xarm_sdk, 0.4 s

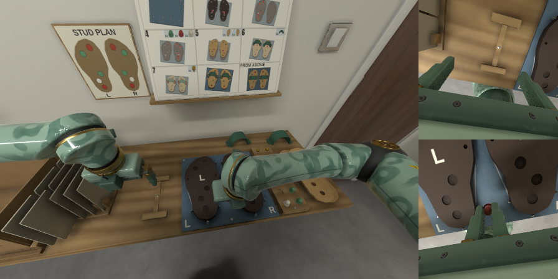R 380 -62 72, 25 3 -97, 14 -99 0, 13. L 386 222 138, 14 1 -99, 15 -99 1, 110. Base. Head 0 43. Camera 176 0 508, 74 0 -68, 0 -100 0
right.set_servo_cartesian([380.0, -62.0, 72.1, 179.8, -14.4, 8.3])
right.set_gripper_position(101)
left.set_servo_cartesian([385.7, 221.6, 138.3, 179.5, -8.2, 8.4])
left.set_gripper_position(847)
base.move(0.0, 0.0, 0.0)
head.move(0.0, 42.5)

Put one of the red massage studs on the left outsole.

right.set_servo_cartesian([365.0, 6.6, 58.0, 180.2, -14.5, 8.3])
right.set_gripper_position(0)
left.set_servo_cartesian([385.7, 221.6, 138.3, 179.4, -8.2, 8.4])
left.set_gripper_position(850)
base.move(-0.1, -0.1, 0.0)
head.move(-0.1, 42.6)
